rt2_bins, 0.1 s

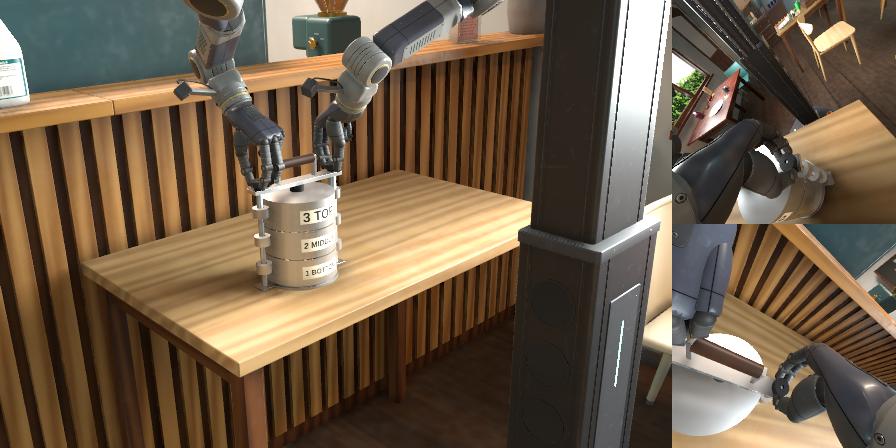R 480 -90 215, 0 0 -100, 97 -23 0, 19, tips 13 29 124, 24 63 125, 8 64 125, -10 43 56, -22 42 51. L 492 82 215, -1 1 -100, 98 19 0, 18, tips 17 -31 124, 24 -65 125, 5 -62 125, -11 -42 56, -22 -41 51. Base. Camera -528 814 579, 70 -63 -34, -68 -74 -2

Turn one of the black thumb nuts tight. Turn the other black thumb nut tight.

0 128 128 128 128 128 128 243 122 115 134 129 133 130 129 134 131 128 128 128 128 128 128 128 128 128 128 128 128 244 131 140 134 129 122 130 128 124 130 128 128 128 128 128 128 128 128 128
